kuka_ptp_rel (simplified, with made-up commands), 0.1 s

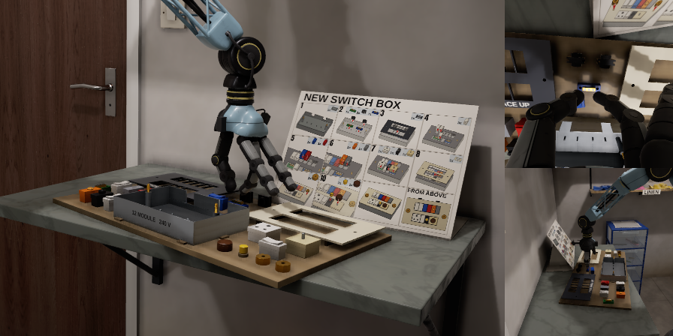R joints 13 54 -19 81 20 47 65, 777 -328 70, 0 -1 -100, -21 -98 1, 15, tips 0 -20 176, 30 124 157, 0 18 178, -30 124 157. Torso joints 528. Camera -355 -970 374, 86 46 -20, 48 -88 4

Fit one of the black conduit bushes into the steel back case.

PTP_REL {A1 0.14, A2 0.59, A3 0.12, A4 -0.30, A5 0.11, A6 -0.29, A7 -0.07}
GRIP(14.8)
